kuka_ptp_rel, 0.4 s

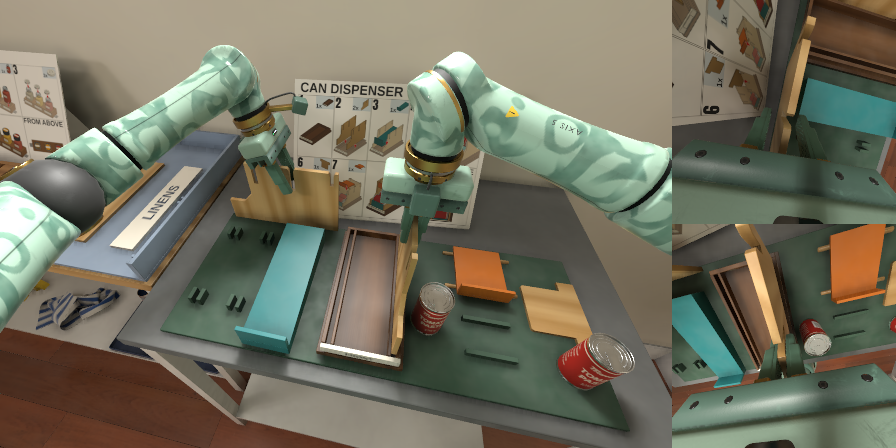R joints 91 16 -76 90 -140 128 27, 486 -39 160, -6 0 -100, 0 -100 0, 8. L joints 82 32 -60 67 123 -113 -23, 608 205 133, 0 -34 -94, -100 0 0, 36. Torso joints 291. Base. Camera 164 16 507, 67 14 -73, 20 -98 0

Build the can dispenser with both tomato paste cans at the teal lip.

R: PTP_REL {A1 -0.97, A2 0.79, A3 0.02, A4 2.83, A5 -1.49, A6 -1.12, A7 2.06}
R: GRIP(0.0)
